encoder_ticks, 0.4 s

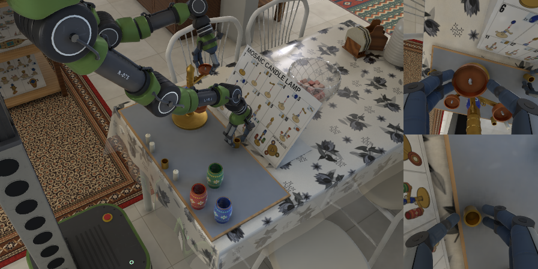R joints -10 31 36 -21 -37 -159, 648 -160 804, -12 -14 -98, -99 2 12, 37, tips 0 -27 146, 12 27 147, -12 27 147. L joints -5 31 67 38 -87 107, 662 100 981, -1 1 -100, 17 -99 -1, 51, tips 0 34 145, 12 -34 146, -12 -33 147. Torso joints 757. Base. Camera -51 -923 1892, 40 57 -72, 84 -54 3
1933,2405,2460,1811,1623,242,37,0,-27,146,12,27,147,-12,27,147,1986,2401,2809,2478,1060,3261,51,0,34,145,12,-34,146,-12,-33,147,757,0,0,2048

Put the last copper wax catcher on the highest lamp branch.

1932,2405,2460,1811,1623,242,26,0,-22,146,12,22,147,-12,21,147,1986,2401,2809,2478,1060,3261,37,0,34,145,12,-35,146,-12,-34,147,757,0,0,2048
